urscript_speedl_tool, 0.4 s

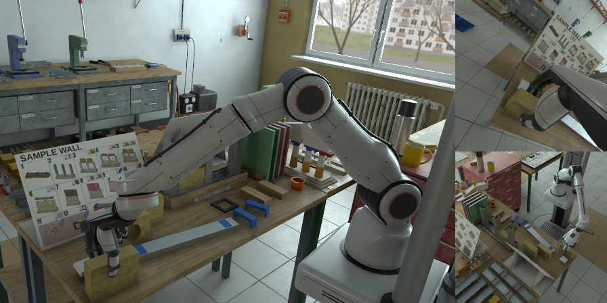R -263 665 837, 0 100 0, -65 0 76, 62, tips 21 24 176, 34 108 178, 9 108 178, -14 57 94, -30 55 85. Base. Camera 759, 3 36 93, 100 -9 0

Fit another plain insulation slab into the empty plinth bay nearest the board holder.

speedl(in_tool([0.000, 0.001, 0.012, 0.00, 0.00, 0.00]), a=5)
rq_move(142)
set_thumb([0.000, 0.007, 0.001])
set_index([0.000, -0.006, 0.000])
set_middle([0.000, -0.008, 0.000])
set_ring([0.000, 0.000, 0.000])
set_little([0.000, 0.000, 0.000])
set_base([0.000, 0.000, 0.000])
